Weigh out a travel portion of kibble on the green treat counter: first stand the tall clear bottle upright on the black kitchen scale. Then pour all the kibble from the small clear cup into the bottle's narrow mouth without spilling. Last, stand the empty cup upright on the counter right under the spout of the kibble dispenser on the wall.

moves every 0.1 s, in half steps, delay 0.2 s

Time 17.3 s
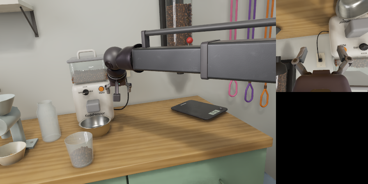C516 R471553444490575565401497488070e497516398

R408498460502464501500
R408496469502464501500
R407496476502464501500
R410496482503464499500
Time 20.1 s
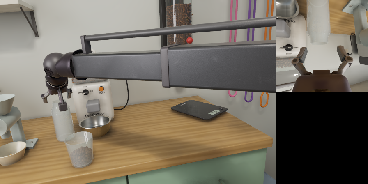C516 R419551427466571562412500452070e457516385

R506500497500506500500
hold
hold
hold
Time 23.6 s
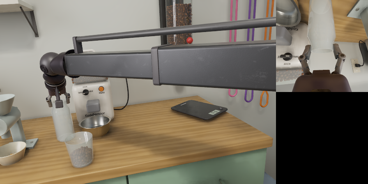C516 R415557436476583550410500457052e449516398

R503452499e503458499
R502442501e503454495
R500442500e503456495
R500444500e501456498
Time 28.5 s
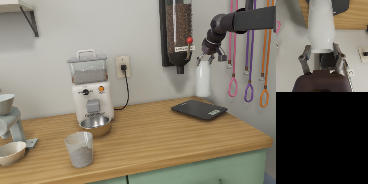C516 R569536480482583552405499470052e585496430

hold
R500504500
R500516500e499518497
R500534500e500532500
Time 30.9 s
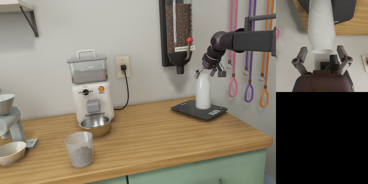C516 R570552479482582554405499470070e586512428

R505478414516496508500
R472476411518490509500
R443478420517486511500
R424478430516484513470
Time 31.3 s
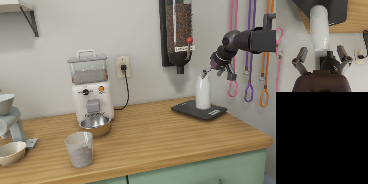C516 R571548464478576561405498468070e590512413

R415478439514484512500
R408480443512484511500
R406480446511482513500
R405480448511482513500
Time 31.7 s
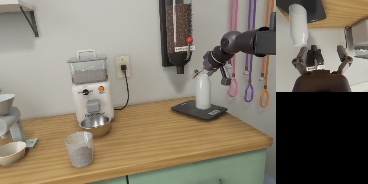C516 R554544449465566566410495457070e584512395

R407480449510484512500
R406480451510484512500
R404480450511482510500
R404480450511482510500
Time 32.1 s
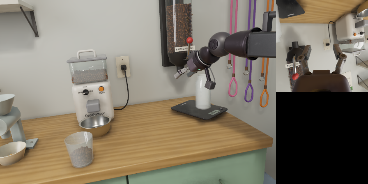C516 R534540438452558566416491446048e572512385

R404480450508484511500
R404480451508484511500
R405480452509484509500
R406480451509484509500
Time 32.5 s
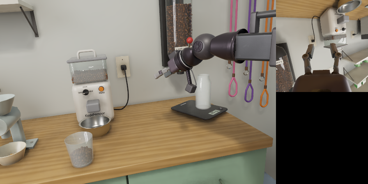C516 R513535427440549563424490436040e560512377

R405480448509484509500
R405480448509486509500
R407480449509486509500
R407480449509486509500
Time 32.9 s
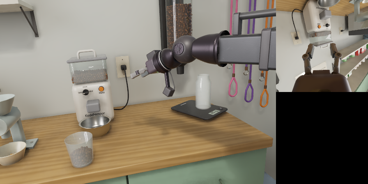C516 R492531416430541559432490427040e547512370

R407480449509486509500
R407480449509486509500
R414482453507488508500
R426484456507490508500
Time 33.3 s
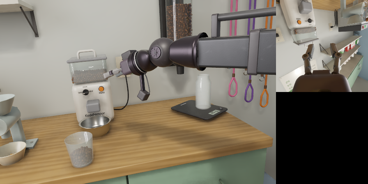C516 R472527405423532555440491420040e532512364

R447488468504492505500
R466492480503494504500
R484496492
R495498497
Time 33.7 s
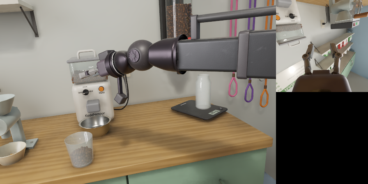C516 R458524397418526551446492416040e520512358

hold
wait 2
R502504501
R502514501e502516501
R500528500e500528500
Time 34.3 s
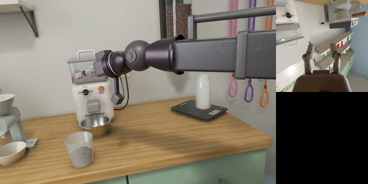C516 R456524396417526550447492416040e518512358

R500540500e500538500
R500548500e499544502
R500558500e499546502
R499556502e499546502
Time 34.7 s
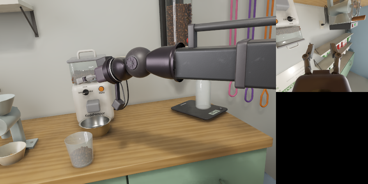C516 R456529396417526550447492416040e518517358

R500550500e499544502
R502550501e500544500
R502550501e500544500
R500552500e500544500
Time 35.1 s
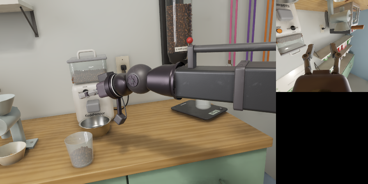C516 R456540396418527550447492416040e518527358

R500548500e500544500
R500550500e500544500
R500550500e500544500
R500550500e500544500
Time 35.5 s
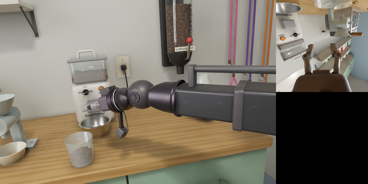C516 R456550396418527550447492416040e518537358

R500550500e500544500
R502548501e500544500
R502542501e502544501
R500532500e503538499
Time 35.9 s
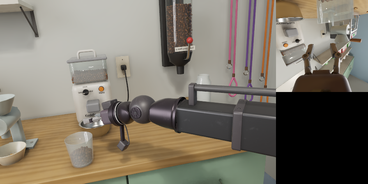C516 R456562396418527550446492416040e518549358

R500516500e500520500
Re500504500
hold
hold
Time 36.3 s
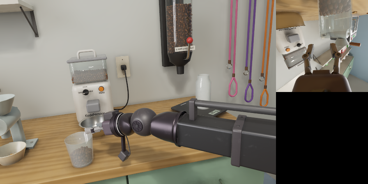C516 R456567396417526550447492416040e518555358

hold
R495502504
R489504508
R479506514499500497500
R475508518497500496500
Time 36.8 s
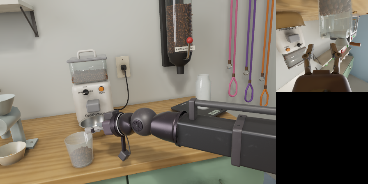C516 R456567396417526550447492416040e518554358

R474512520495500493500
R477518517493500492500
R485522512492500489500
R493522505492500489500
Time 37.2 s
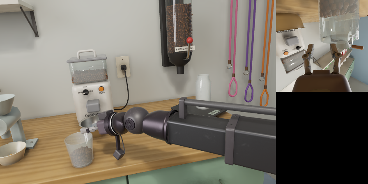C516 R451569400418531549446492416040e511554363

R497518501494500490500
R497514501495500493500
R499510502497500494500
R500506500
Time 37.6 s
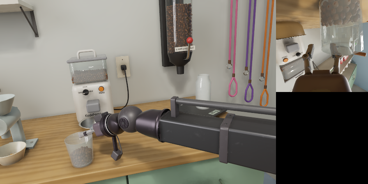C516 R449574401421539547446491417040e509554364

hold
hold
R502500501498500499460
hold
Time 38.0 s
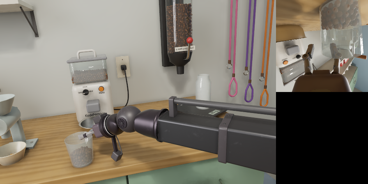C516 R449575401422541547445491417040e508554365

R500500500500500500500
hold
hold
hold
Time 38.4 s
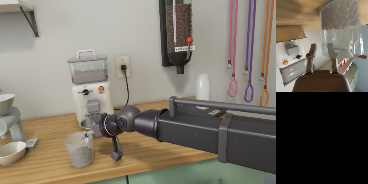C516 R449575401422542547445491417021e508554365

hold
hold
hold
hold
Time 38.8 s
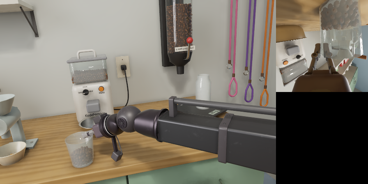C516 R449575401422542547445491417006e508554365

R499494502
R499482502e500482500
R502468501e500468500
R503462499e502462501
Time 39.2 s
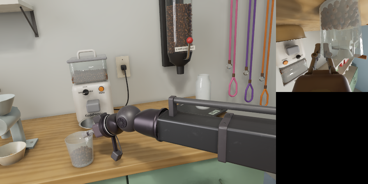C516 R448573401422542547445491417006e508553365

R502468501e500468500
R500484500e500484500
hold
R500500500
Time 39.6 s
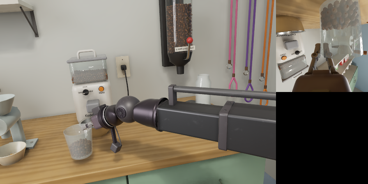C516 R449567401422542547445491417006e508547365

hold
hold
R514494503501502503500
R532488508503502506500
R558476515508506511500
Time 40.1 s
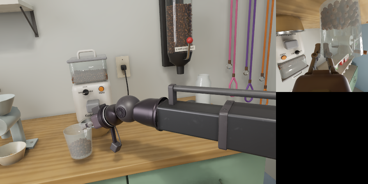C516 R449567401422541547445491417006e509547365

R579468521512508515500
R592462526513510518500
R594460532515512519500
R593460538516514517500
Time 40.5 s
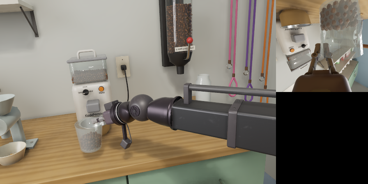C516 R460563404421533552443492418006e520547364

R592458540517516518500
R593458542518516516500
R593460542517516516500
R594462545517516516500
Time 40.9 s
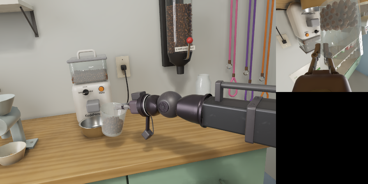C516 R480555411423516562436493423006e537547365

R595462548518516514500
R595462548518516514500
R595462548519516512500
R596464546517518511500
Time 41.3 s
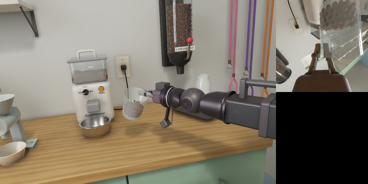C516 R502546421431497572428496431006e556547368

R596464546517518511500
R596464546518518509500
R596466546519520508500
R596468546519520508500
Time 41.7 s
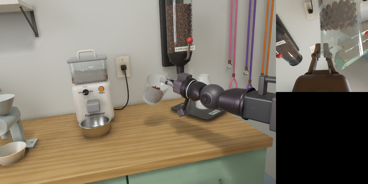C516 R520539429440484578421498439006e565547371

R596468546517520507500
R595470548518520505500
R594470549518520505500
R591472550517520502500
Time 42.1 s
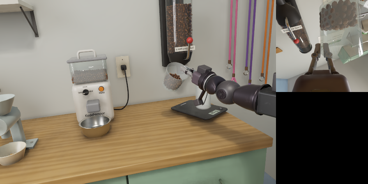C516 R541533439452470583413501450006e577547377

R592474553517520502500
R590476557516520499500
R587480562515520497500
R581484570512520495500
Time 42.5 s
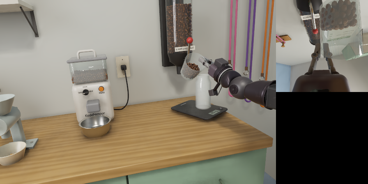C516 R561527449465458584407505463006e589547385

R574488578511520492500
R560494588506518489500
R546502597501514485500
R527512603496512482500
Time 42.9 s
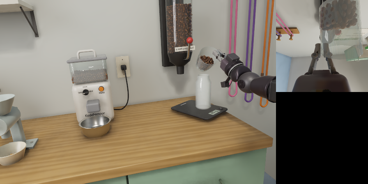C516 R581523466475451584403514479006e601547403

R511522603492510480500
R496528602489508478500
R489532598486504475500
R484528577490502472500
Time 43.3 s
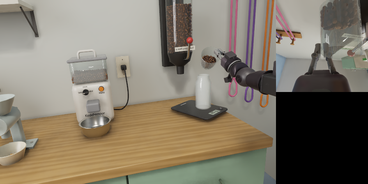C516 R586526485476456587404525486006e603547417

R483522550497498471500
R484512514502494474500
R486506493505492478500
R489500478505490482500
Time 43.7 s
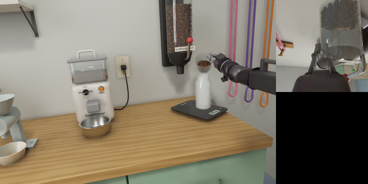C516 R583531501470467590411543486006e603547433

R492498476506490485500
R493500478506492489500
R493502483504494493500
R493502487503494495500
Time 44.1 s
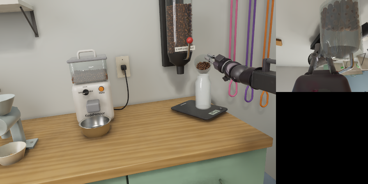C516 R580532498460469586419556482006e605547431

R497500492502496496500
R499500497
hold
hold
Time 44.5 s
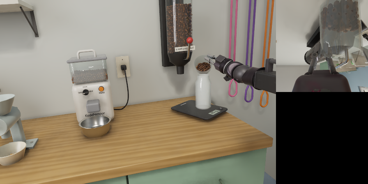C516 R579532495455470584422560480006e606547429

hold
hold
hold
hold
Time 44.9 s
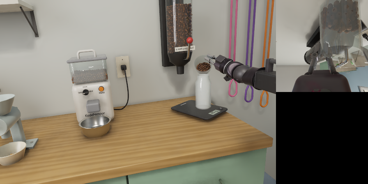C516 R579532495455470584422560480006e606547429

hold
hold
hold
hold
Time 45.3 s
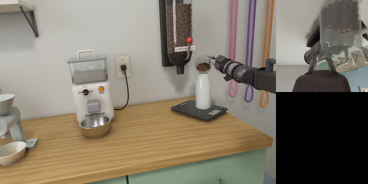C516 R579532495455470584422560480006e606547429

R501498498504500497500
R500496496508498493500
R497496492510496489500
R494496490511496488500
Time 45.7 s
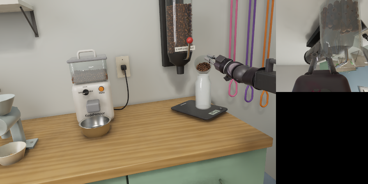C516 R579532495455470584423560480006e606547429

R493496487513494484500
R493498487514494482500
R493498487514496482500
R493496487515496485500
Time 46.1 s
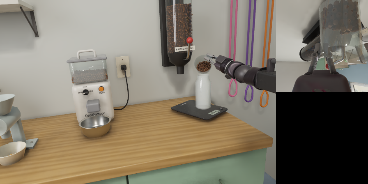C516 R578531493449468580430569483006e608547429

R493496487515496485500
R493498487515496485500
R493498487516498483500
R492498489515498485500
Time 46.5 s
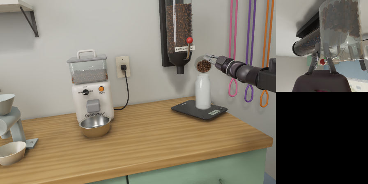C516 R576531490442467575439579488006e609547429

R494498490514498487500
R495498493513498489500
R497498494511498492500
R497498494508500493500
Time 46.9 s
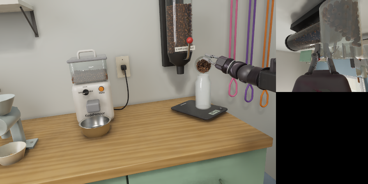C516 R575530488437466570449586496006e610547428

R497500496505500494500
R497498496505500494500
R499498497505500496500
R497498496505500496500
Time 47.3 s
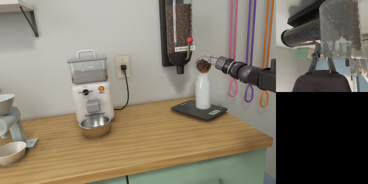C516 R574530487435466568454589501006e610547428

R499498497505500496500
R499498497
R499500497502500496500
R499500497502500496500
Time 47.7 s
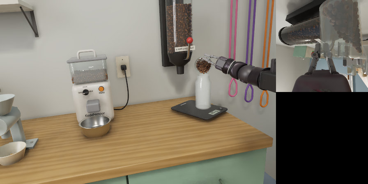C516 R574530486434465567457590504006e610547428

hold
R498498499501500498500
R498498499502500496500
R498498499504500497500
